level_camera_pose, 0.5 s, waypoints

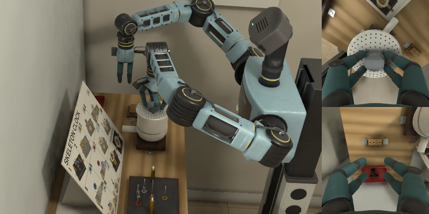R -74 1039 1601, 0 100 0, -1 0 -100, 34, tips 18 -25 131, 19 25 131, -19 25 131, -19 -25 131. L 38 1043 1428, 0 100 0, -60 0 80, 34, tips 18 25 131, 19 -25 131, -19 -26 131, -19 26 131. Base. Camera 1214, 4 59 80, 100 -6 0
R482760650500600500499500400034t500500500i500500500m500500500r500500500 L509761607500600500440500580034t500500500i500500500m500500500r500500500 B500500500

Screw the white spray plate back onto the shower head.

Rm500499500r500501500 L509761607500600500442500581007t500473489i500539480m500539481r500462482
